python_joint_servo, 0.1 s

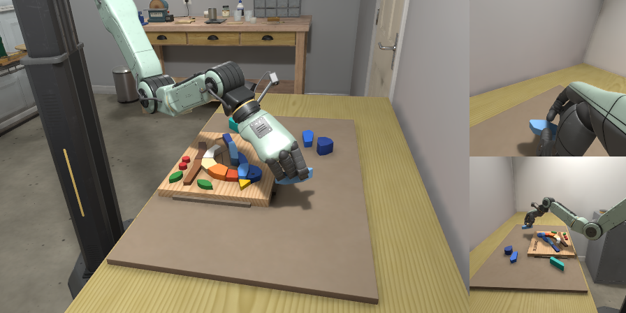R joints 55 34 80 6 -69 31, 564 -580 88, 45 7 -89, 22 -98 4, 7, tips 22 36 129, 24 72 131, 8 53 76, -13 51 68. Torso joints 632. Base. Camera 390 -1269 509, 5 88 -47, 100 -7 -4
arm.servo_j([0.960, 0.598, 1.402, 0.106, -1.196, 0.547])
arm.gripper.move(0.007)
arm.move_thumb(0.022, 0.036, 0.129)
arm.move_index(0.024, 0.072, 0.131)
arm.move_middle(0.008, 0.053, 0.076)
arm.move_ring(-0.013, 0.051, 0.068)
torso.move(0.632)
base.move(0.000, 0.000, 0.000)

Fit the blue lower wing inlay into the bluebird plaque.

arm.servo_j([0.952, 0.592, 1.418, 0.076, -1.210, 0.579])
arm.gripper.move(0.000)
arm.move_thumb(0.023, 0.042, 0.127)
arm.move_index(0.025, 0.066, 0.128)
